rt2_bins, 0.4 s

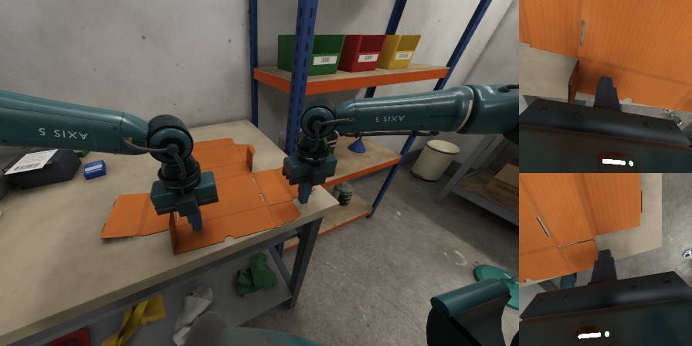R 416 -210 882, -1 0 -100, 7 -100 0, 0. L 400 55 878, 1 0 -100, 8 -100 0, 0. Base. Camera 114 -21 1213, 78 -19 -60, -24 -97 0

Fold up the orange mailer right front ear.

0 127 128 121 128 128 128 255 128 128 128 128 128 128 255 128 128 128
